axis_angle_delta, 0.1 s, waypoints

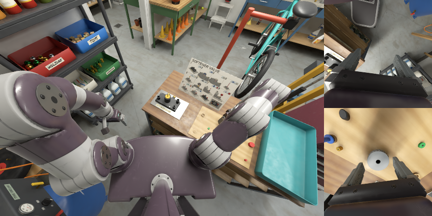R 319 -511 54, 0 0 -100, -20 98 0, 82. L 235 247 281, 0 0 -100, 0 100 0, 94. Base. Camera 6 -4 862, 48 -1 -88, -3 -100 0

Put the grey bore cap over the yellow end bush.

right position: 0.1 0.0 -1.7
left position: 0.0 0.0 0.0; rotation: -0.65 -0.76 0.01 0.1
base: 0.0 0.0 0.0
